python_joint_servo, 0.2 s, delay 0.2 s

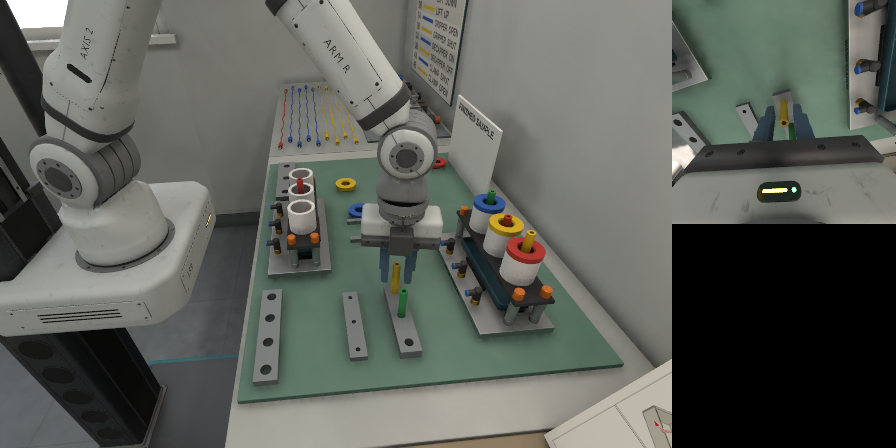R joints 15 30 113 0 36 -94, 529 -124 888, 0 0 -100, 98 -19 0, 26. Torso joints 488. Base. Camera 416 -538 1302, 4 80 -59, 100 -7 -3
arm.servo_j([0.260, 0.527, 1.976, 0.004, 0.637, -1.646])
arm.gripper.move(0.026)
torso.move(0.488)
base.move(0.000, 0.000, 0.000)

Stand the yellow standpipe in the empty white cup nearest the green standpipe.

arm.servo_j([0.260, 0.528, 1.975, 0.004, 0.637, -1.646])
arm.gripper.move(0.010)
